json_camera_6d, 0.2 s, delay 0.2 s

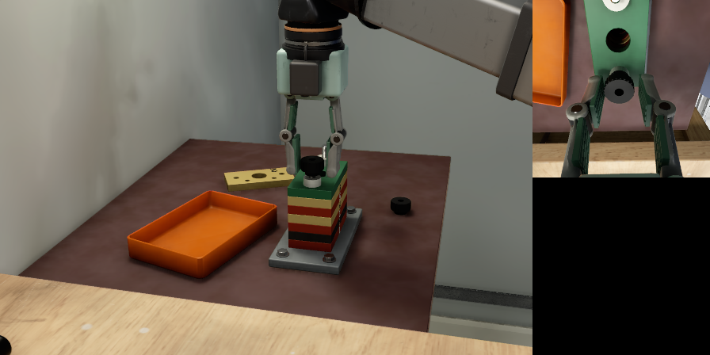R 55 -19 806, 3 93 36, 96 8 -27, 34. Base. Camera 399, -3 -93 -36
{"arm": {"position": [0.055, -0.019, 0.806], "rotation": [0.275, -0.356, 0.893, 0.961, 0.077, -0.265], "gripper": 0.034}, "base": [0.000, 0.000, 0.000]}

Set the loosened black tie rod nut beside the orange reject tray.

{"arm": {"position": [0.055, -0.019, 0.806], "rotation": [0.976, -0.102, 0.191, 0.215, 0.352, -0.911], "gripper": 0.034}, "base": [0.000, 0.000, 0.000]}
